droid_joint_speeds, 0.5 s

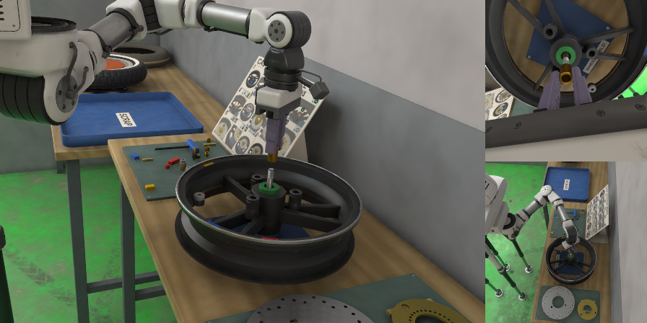R joints -54 106 82 117 72 89 -13, 660 -49 209, 0 0 -100, -77 -63 0, 19. Torso joints 649. Base. Camera 249 -801 541, 38 83 -40, 92 -38 8

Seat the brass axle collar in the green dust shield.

[0.01, -0.08, 0.15, 0.05, 0.14, -0.10, -0.03, 1.00, 0.000, 0.000, 0.000, 0.000]
